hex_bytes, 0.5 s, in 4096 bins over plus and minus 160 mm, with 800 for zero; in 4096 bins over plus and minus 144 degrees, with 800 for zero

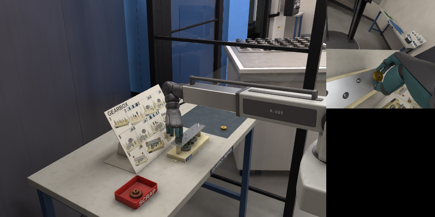R 46 674 1228, 0 100 0, 9 0 -100, 28, tips 15 25 122, 24 68 123, 6 69 123, -8 31 78, -18 32 70. Base. Camera 778, -1 39 92, 100 3 0

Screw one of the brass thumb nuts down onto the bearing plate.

80380980C8038039BAE398118B37C27F47877EF8057B77E48017F87D88117F17C5800800800
